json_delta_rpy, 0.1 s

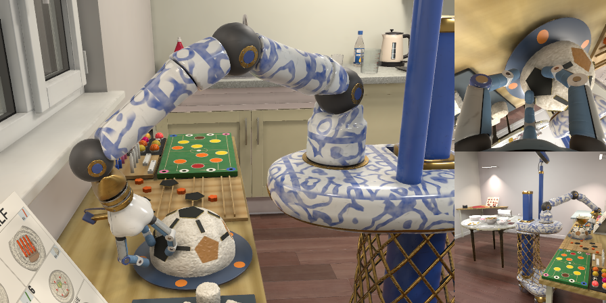R 485 228 62, -32 -31 -90, -63 -63 45, 45, tips 0 -28 145, 28 14 146, -28 14 146. Base. Camera 352 1041 536, -2 -95 -31, -100 3 -2

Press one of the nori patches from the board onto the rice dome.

{"arm": {"grip": 0.43, "thumb": {"thumb_x": 0.0, "thumb_y": -3.4, "thumb_z": 0.6}, "index": {"index_x": 4.0, "index_y": 2.6, "index_z": 0.4}, "middle": {"middle_x": -3.6, "middle_y": 2.1, "middle_z": 0.4}}}
